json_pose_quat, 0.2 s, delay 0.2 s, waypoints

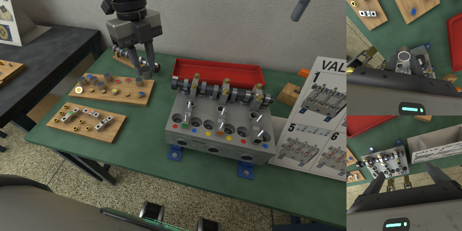R 468 -178 349, 0 0 -100, 0 -100 0, 110. L 438 181 201, -9 -12 -99, 79 -61 0, 31. Base. Head 14 53. Camera 111 18 461, 58 15 -80, 25 -97 0
{"right": {"position": [0.468, -0.178, 0.349], "rotation": [0.000, 1.000, 0.000, 0.000], "gripper": 0.110}, "left": {"position": [0.438, 0.181, 0.201], "rotation": [0.033, 0.896, 0.439, -0.067], "gripper": 0.031}, "base": [0.000, 0.000, 0.000], "head": [0.252, 0.931]}

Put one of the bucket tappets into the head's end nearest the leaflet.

{"right": {"position": [0.469, -0.177, 0.350]}, "left": {"position": [0.409, 0.083, 0.217], "rotation": [0.041, 0.850, 0.520, -0.067], "gripper": 0.021}}
